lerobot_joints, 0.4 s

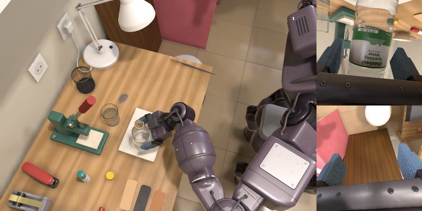R joints 43 118 13 109 120 -97 35, 599 -397 320, 0 0 -100, 0 100 0, 94. L joints 68 86 -36 127 26 -90 93, 717 373 117, 70 44 -57, -54 84 0, 86. Torso joints 79. Camera 546 699 1043, 15 -44 -89, -95 -31 -1
{"right_j1.pos": 42.7, "right_j2.pos": 118.4, "right_j3.pos": 13.3, "right_j4.pos": 109.3, "right_j5.pos": 119.6, "right_j6.pos": -97.3, "right_j7.pos": 34.8, "right_grip.pos": 100, "left_j1.pos": 68.5, "left_j2.pos": 85.6, "left_j3.pos": -36.0, "left_j4.pos": 127.2, "left_j5.pos": 26.5, "left_j6.pos": -89.8, "left_j7.pos": 92.7, "left_grip.pos": 91, "t1.pos": 78.7}

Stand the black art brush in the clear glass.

{"right_j1.pos": 42.8, "right_j2.pos": 118.3, "right_j3.pos": 13.3, "right_j4.pos": 109.3, "right_j5.pos": 119.5, "right_j6.pos": -97.4, "right_j7.pos": 34.8, "right_grip.pos": 100, "left_j1.pos": 68.6, "left_j2.pos": 85.6, "left_j3.pos": -35.6, "left_j4.pos": 129.7, "left_j5.pos": 26.8, "left_j6.pos": -92.3, "left_j7.pos": 93.4, "left_grip.pos": 91, "t1.pos": 78.7}
